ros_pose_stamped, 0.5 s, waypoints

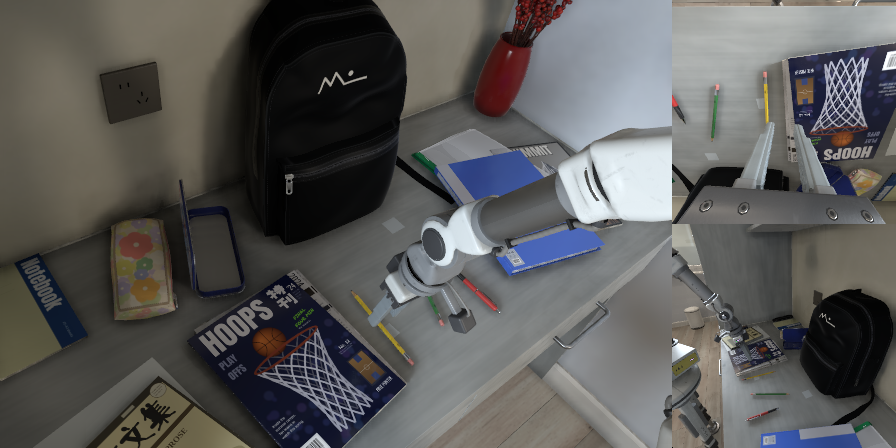R 349 250 858, 18 16 -97, -64 77 1, 28. Camera -151 357 1544, 70 -1 -71, 12 -98 13
pose: {position: {x: 0.3490, y: 0.2499, z: 0.8584}, orientation: {x: -0.338, y: 0.933, z: 0.045, w: 0.114}}
gripper: {position: 0.0285}

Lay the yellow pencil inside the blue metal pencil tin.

pose: {position: {x: 0.3746, y: 0.2278, z: 0.8278}, orientation: {x: -0.360, y: 0.924, z: 0.046, w: 0.121}}
